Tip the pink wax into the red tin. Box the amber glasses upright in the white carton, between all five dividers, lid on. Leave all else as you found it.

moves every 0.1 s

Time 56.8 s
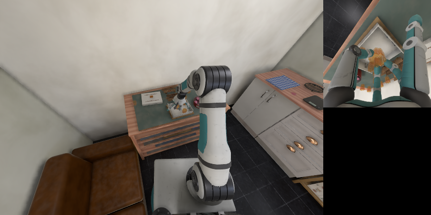C551 R533690409500599516490485598036t500475645i600467640m516521645r485521645l411471645e538557325

R486516492486510501500
R496514496491507500500
R500508498
hold
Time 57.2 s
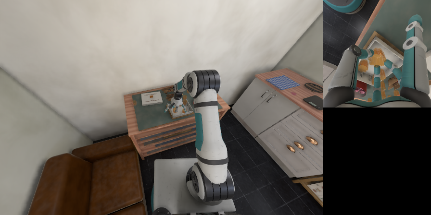C551 R529696406500600500501500600036t500475645i600467640m516521645r485521645l411471645e536564330

hold
hold
hold
R502499500
R502499500
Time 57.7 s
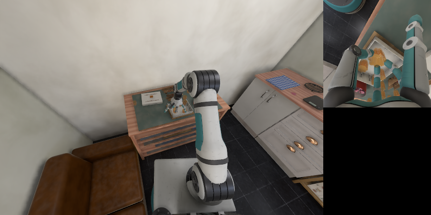C551 R529696406500600500501500600036t500475645i600467640m516521645r485521645l411471645e536564331

hold
hold
R501506499
R501514499
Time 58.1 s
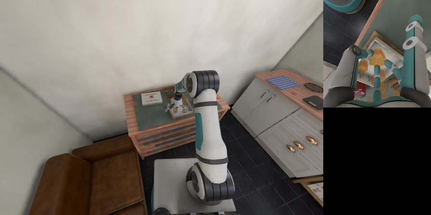C551 R529698407500600500501500600036t500475645i600467640m516521645r485521645l411471645e536565331

R501522499499500501500
R501525498
R502521498
R502513499
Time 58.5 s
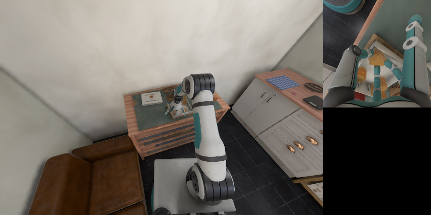C551 R529708406499600499501501600036t500475645i600467640m516521645r485521645l411471645e536571335

R501506499
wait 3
Rt500507497m497495498r504496498
R501500499t500501500m500499500r500499500
Rt500499500m500501500r500501500
R501499499m500501500r499500500
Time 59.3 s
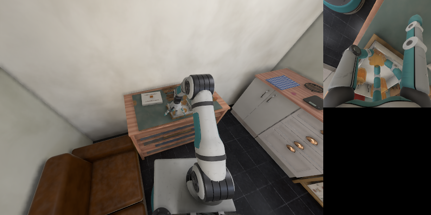C551 R529709407499600499501501600038t500474646i600467640m516522646r484522646l411471645e536572336

Rt500499500m500501500r499501500
R501498499t500499500m501501500
R501494499t500497500m502502500r499502500
R500489499
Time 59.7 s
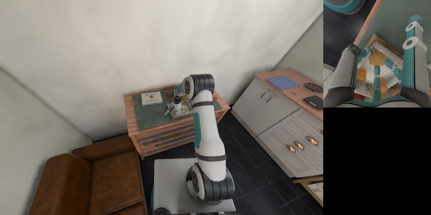C551 R529708406499600499501501600042t500472646i600467640m517524646r483523646l411471645e536572336

R494481499501498500500m501501500
R486476498501495500500t500498500i506498496m501501500r499501500l489497494
R473481497502490500500m501501500r499502500l487496492
R463490497503485501500t500498501i510497492r498502501l487496492
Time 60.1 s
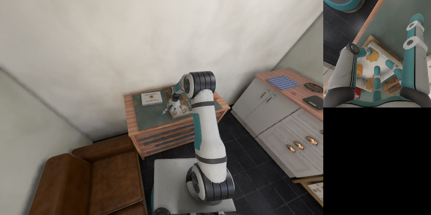C551 R522700406499600501493498600046t500469646i602466638m518525646r482525646l403469641e532567332

R462496498504485501500t500498501m501501501l488496491
R468499498503488500500i507498494l489496492
R477499498502491500500i504499496l491497493
R487499498501494501500i503499497
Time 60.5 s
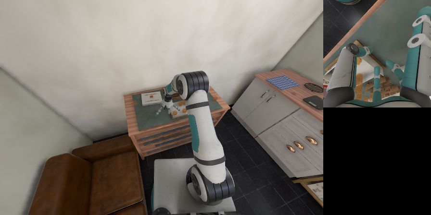C551 R509699406499600505475494597049t500467646i610464632m519526647r481526647l391465633e526566330

R495499498i503499497l498499498
hold
hold
Ri503499497l498499498
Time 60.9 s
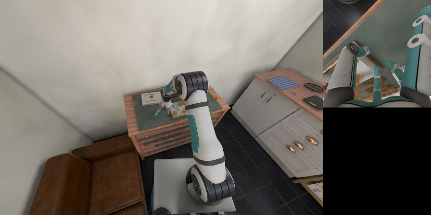C551 R506699406498600506472494596049t500467647i611464631m519526647r481526647l389464631e525566330

hold
B504498500
Rl499500499 B511496500
B519493500
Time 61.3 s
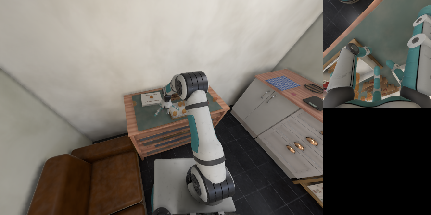C551 R507699407498600506472493596049t500467647i611464631m519526647r481526647l387463629e525566330

B526490500
R501500501 B532488500
B537487499
B541485499
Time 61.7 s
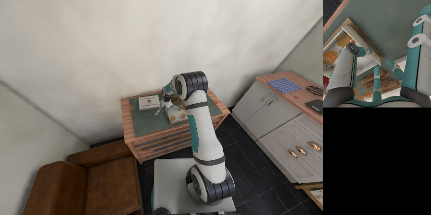C551 R506699406498600506472494596049t500467647i611464631m519526647r481526647l387463629e524566328

B544484500
B546483500
B546483500
B545484500
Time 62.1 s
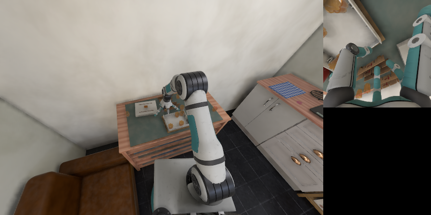C551 R506699406498600506472494596049t500467647i611464631m519526647r481526647l387463629e525566330

B542485499
B538486499
B534487500
B528489500
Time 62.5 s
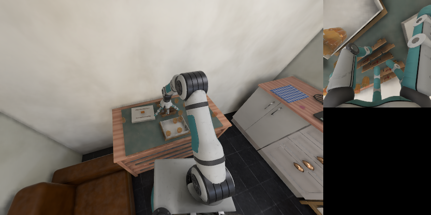C551 R506699405498600506472494596049t500467647i611464631m519526647r481526647l387463629e525566330

B522492500
B514495500
B507498500
hold
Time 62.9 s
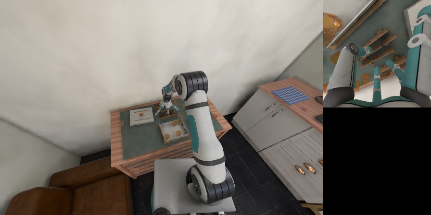C551 R506699405498600506472494596049t500467647i611464631m519526647r481526647l387463629e525566329

hold
hold
hold
R501503500t500501500m499499500r501500500
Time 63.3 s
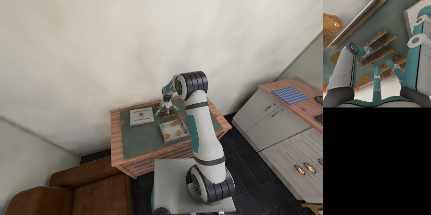C551 R506699406498600506472494596049t500467647i611464631m519526647r481526647l387463629e525566330

R501507499t500504500m497496500r503497500
R500512499t500507500m496495500r505494500
R500515499501500500500t500505500r503496500
R500513499t500505500m496495500r503495500
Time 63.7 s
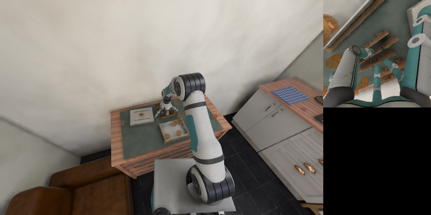C551 R506705406498600506472493596038t500473647i611464631m516522647r484522647l387463629e524569332

R501509499t500505500m497496500r503496500
R501504500t500503499i501500499m498498499r501497499l501500501
Rt500506497i499500501m496495497r503495497l504501503
Rt500499500i502499498m499499500r500499500l501500500
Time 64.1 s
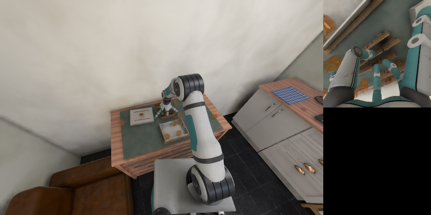C551 R506707406498600506472493596027t500479645i610464632m512517646r487517645l389464631e524571333

Rt500502499i502499498m498497499r502498499l501500500
Rt500504499i499500501m497496499r503497499l503501503
Rt500508497i494502505m496494497r505494497
R501499498i492503507r503495498l506502505
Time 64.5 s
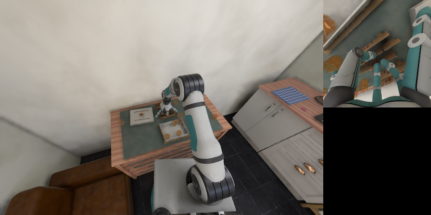C551 R506707406498600506472493596017t500484643i608465633m509513644r490514644l392465633e524571333

R500498497t500495503i503499497m503503502r498503502l496499497
Rt500493504m504505503
R501499499t500494503i505499496
Ri504499496
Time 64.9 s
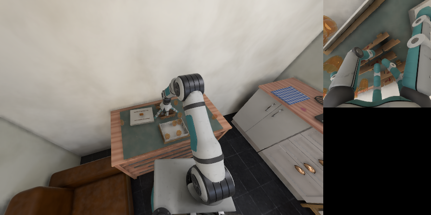C551 R506707406498600506472493596026t500478647i610464632m512517646r488517646l388464630e524570333

hold
R501501499t500504500m498497500r501498500
R500506499t500505500m497496500r502496500
R499509499t500505500
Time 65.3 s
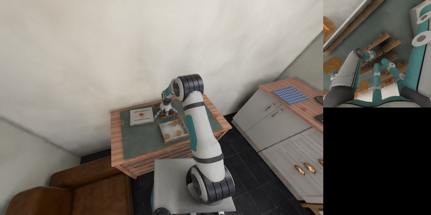C551 R506709406498600506472493596021t500482647i613464629m511515647r489515646l388464630e524571334

R500509499t500505500m497496500r503496500
R501506499t500505500m497496500r503496500
R501504499t500505500m497496500
R501503498t500505500m496495500r503496500
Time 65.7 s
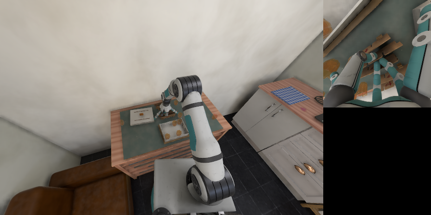C551 R505712406499600507472493596010t500488647i613463629m508511647r491511647l387463629e523573335

R501503499t500505500m496495500r503496500
R502502499t500505500m496495500r503496500
R502502499t500505500m495494502r504496500
Rt500501500m496496501r505495501
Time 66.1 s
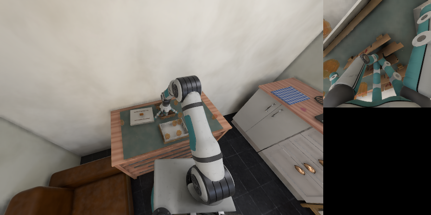C551 R505712406499600507472494596003t500492647i613463629m506508651r493509648l387463629e523574335

R502501498m498498497r505494501
R502498498t500505497i499500501m494493494r504496496l501500501
R502494499t500509495i495501504m492491493r506494493l504501504
R501487499t500512493i494502505m491490492r507493491l507502506
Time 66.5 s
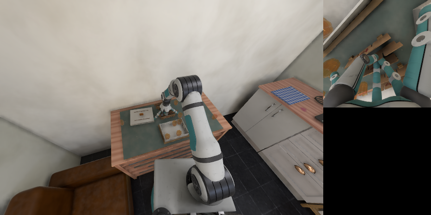C551 R506711406499600506472494596001t500492647i612464630m506506650r493507649l388464630e523573335

R501479499t500509494i494502505m492490493r506493493l508502507
R502471495t500507496i494502505m493491494r506494495l507502506
R504465487500499500500i494502505l506502505
R506469475i494502504l505502504
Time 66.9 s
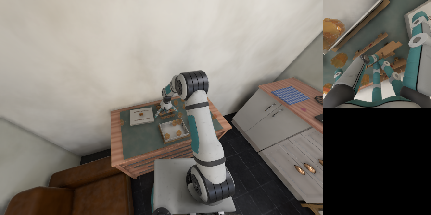C551 R506698402498600507471493595001t500493646i604466637m505506650r493507648l397466638e525564329

R510483461i494502504r506494495
R512495453499499500500i494502504l503501502
R513499450i493502504
R512500452499499500500i493502504
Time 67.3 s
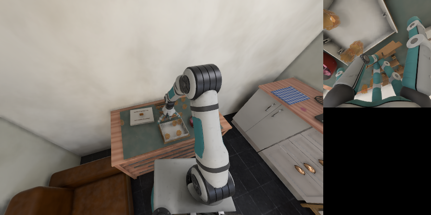C551 R510696384498600506470493595001t500493647i597468641m505506650r493507647l401468640e527553319

R511500456i493502504l501500501
R509500466i494502503l502501501
R507500477499500500500
R504500487
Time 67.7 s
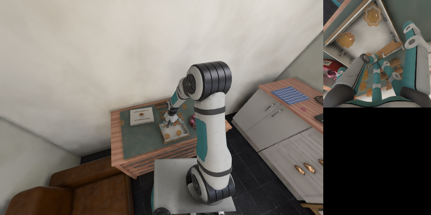C551 R514696369498600505470494595001t500493647i590471645m505506650r493507647l403469642e529547313

R502500495l502501501
R501500498499500499500l503501502
R501499499
hold
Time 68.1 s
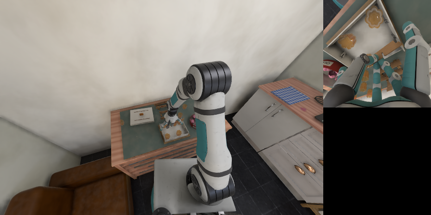C551 R514696368499600504469495595001t500493647i589471645m505506650r493507647l406470643e529547312

hold
Ri506498497l498499498
hold
Ri506498497
Ri506498497l497499498
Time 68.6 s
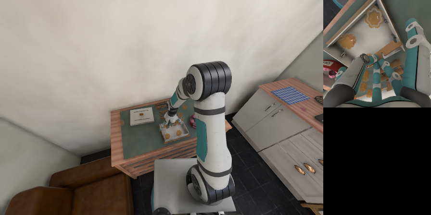C551 R514696368499600504469495595001t500493647i595469642m505506650r493507647l404469642e529547312

Ri506498497l496499497
Rl496499497
Rl496499497
Ri502500498l495498497
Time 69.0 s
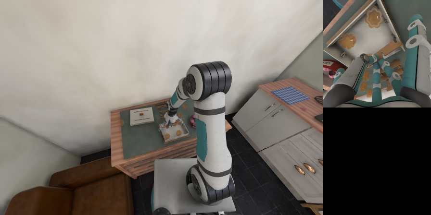C551 R514696368499600504469495595001t500493647i600467639m505506650r493507647l400468639e529547312

hold
hold
R501504496505501504500
R501510494508503506500
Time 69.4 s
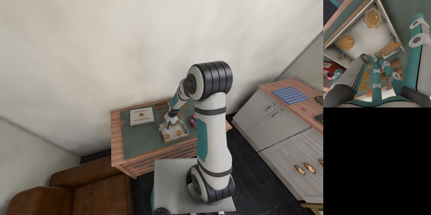C551 R514698367495599509471490595001t500493647i602467638m505506650r493507647l396466637e529547312

R502512496506503504500
R501512499
R500510500
R500508500
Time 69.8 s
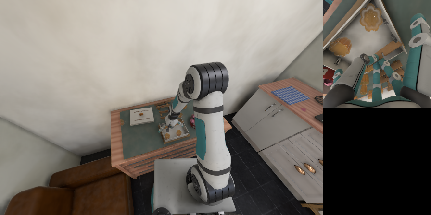C551 R514703367493599512473486595001t500493647i602467638m505506650r493507647l396466637e529549315

R499506500
R499505500
R500505499500500501500
R501505499
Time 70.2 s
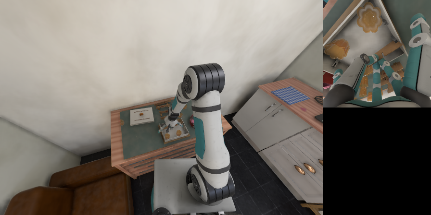C551 R513706368493599512473486595001t500493647i602467638m505506650r493507647l396466637e528551317

R502505499499500503500
R503505500498500504500
R503506500499500503500
R502507500
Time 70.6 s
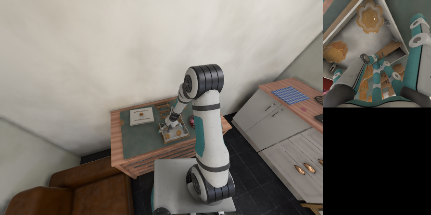C551 R514708368489599511474487596001t500493647i602467638m505506650r493507647l396466637e529553320

R501506499
R501506498
R501505499
R501504499
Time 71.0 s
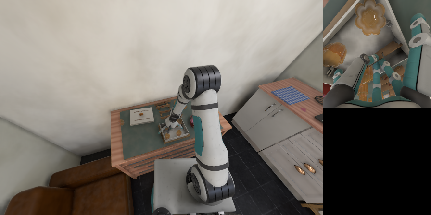C551 R514712368489599511474486596001t500493647i602467638m505506650r493507647l396466637e529555322

R501502499
hold
hold
R501501499t500504498i502499498m496495497r503497498l499500499
Rt500501500i500501500m500499500r500499500l500501500
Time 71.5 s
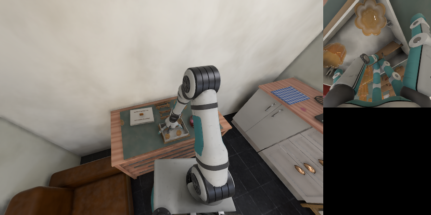C551 R514712368489599511474486596001t500493646i602467637m505507650r493508647l396466637e529556323

Rt500499500i500500501m501501499r500501500l500500501
R501500499t500499500i499500501r500501500
R501499499t500499499m501501498r499501499
R501497499t500498500m501501499l501500500
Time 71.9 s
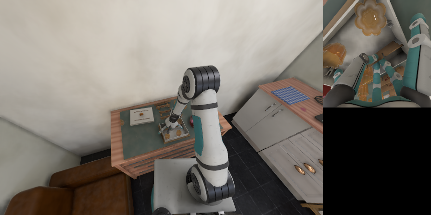C551 R514712368489599511474487596005t500491647i602467638m507508649r492509648l396466637e529556323

R501493499t500495500i501500499m503504499r497503500l500500499
R501487499t500491500i506498496m504506499r497506500l495498496
R500477504t500489500i508497494m505508499r495508500l492498494
R498469512500499500500t500491500i508497494m505508499r496507499l493498494
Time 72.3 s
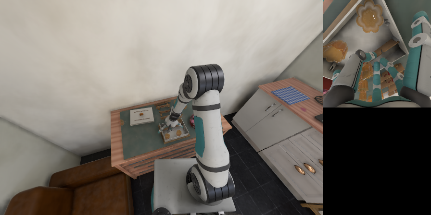C551 R513706369489599511474486596017t500483646i606466635m510513647r489513647l392465633e530552319

R494475526500499499500i506498495m503505499l496499496
R490485540499499498500r499502500
R488494547499498498500l496499496
R488498549500498499500i501500499l496499496
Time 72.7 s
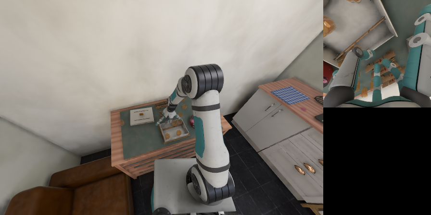C551 R509699385491599510471488595028t500478647i612464630m513518646r487518647l392465633e528554321

R488499548500498499500
R488499547500498498500
R488499547500498498500
R488499548500498499500i502499498
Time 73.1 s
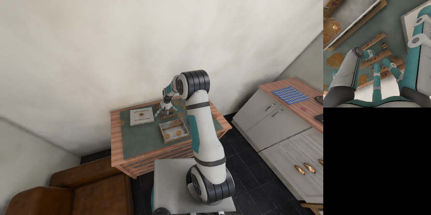C551 R504699406493599508468490594028t500478647i611464631m513518646r487518647l392465633e525565330

R488499548500499499500l494498494
R489499547500499499500
R489499544500498499500l496498496
R490500541501498499500l496498496
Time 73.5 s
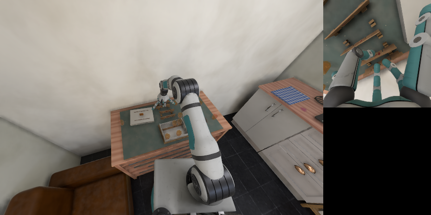C551 R499699425495600507466492594028t500478647i613463629m513518646r487518647l390465632e523582339

R491505537501498499500
R492511532501499499500
R494514524501499499500
R497513512
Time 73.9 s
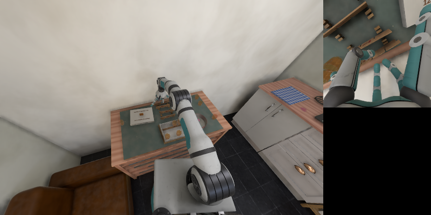C551 R495704441497600506463493593028t500478647i613463629m513518646r487518647l388463630e520603345

R500510504
hold
hold
hold
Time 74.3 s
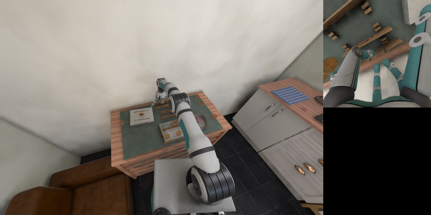C551 R495707443497600507463492593028t500478647i613463629m513518646r487518647l388463630e520607346

hold
R500504500500501500500t500503500m498498500r502497500l499500499
R500508500t500505500m497497500r504496500
R500509500t500505500m497496500r504496500
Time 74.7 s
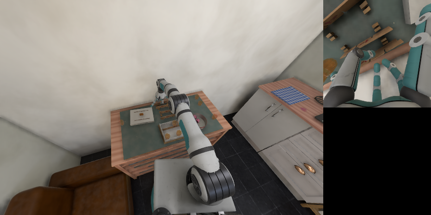C551 R494709443497600507464493593026t500479647i613463629m512517646r487517647l388464630e520610346

R500508500500500500500t500505500m497496500r504495500
R501506499t500505500m497496500r503495500
R501503498t500505500m497496500r503495499
R501500498t500505500m497496500r504495499
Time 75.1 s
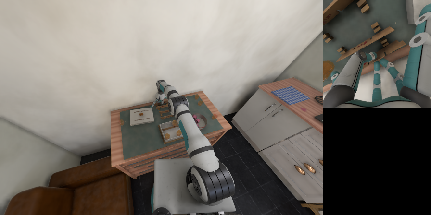C551 R494712443497600506464493593012t500487647i613463629m509512647r492511647l389464631e520614346

R501500499t500505500m497496500r504495500
Rt500505500m497496500r503496500
R502500498t500505500m496495500r504494502
R502499498t500501500m495494501
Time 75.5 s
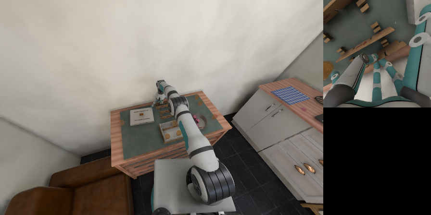C551 R494713443497600507464493593004t500492647i613463629m507509648r494508649l389464631e520614346

R501497498t500502499m495494501r503496498
R501494499t500505496i499500501m496496495r506493493l499500499
R501488499t500510494i496501504m494494492r508492492l502501502
R501480498t500512493i493503507m493493490r509490491l505502505
